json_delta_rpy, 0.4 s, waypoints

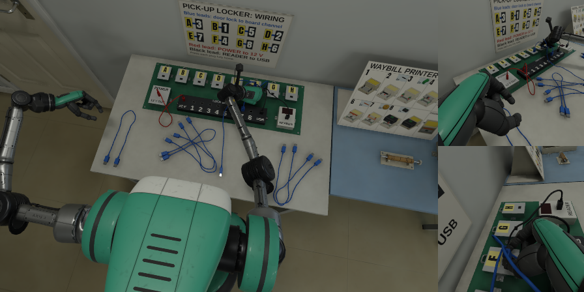R 736 -143 62, 69 -3 -73, -12 -99 -7, 3, tips 14 34 124, 16 59 126, 7 45 62, -10 43 56, -22 42 51. L 424 431 215, -19 -58 -79, -92 38 -5, 9, tips 15 -29 124, 15 -64 126, 7 -43 74, -10 -40 66, -21 -39 59. Base. Camera 98 -89 1061, 31 6 -95, 17 -98 0

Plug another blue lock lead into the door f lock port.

{"right": {"position": {"x": -0.4, "y": -0.5, "z": -8.6}, "rotation": {"roll": 0.6, "pitch": 0.8, "yaw": 0.8}, "grip": 0.00, "thumb": {"thumb_x": 2.5, "thumb_y": 12.6, "thumb_z": -3.6}, "index": {"index_x": 2.1, "index_y": -14.8, "index_z": -5.1}, "middle": {"middle_x": 0.0, "middle_y": 0.1, "middle_z": 0.4}, "ring": {"ring_x": -0.1, "ring_y": -0.4, "ring_z": 0.2}, "little": {"little_x": 0.5, "little_y": -0.2, "little_z": 0.2}}, "left": {"position": {"x": 0.0, "y": -0.3, "z": 0.2}, "thumb": {"thumb_x": 0.0, "thumb_y": 0.3, "thumb_z": 0.0}, "index": {"index_x": 0.6, "index_y": -0.6, "index_z": 0.0}, "middle": {"middle_x": 0.2, "middle_y": -0.2, "middle_z": -0.3}, "ring": {"ring_x": 0.0, "ring_y": 0.0, "ring_z": 0.1}, "little": {"little_x": 0.7, "little_y": 0.2, "little_z": -0.4}}, "base": {"forward": 0.0, "left": 0.1, "turn_left": 0.0}}
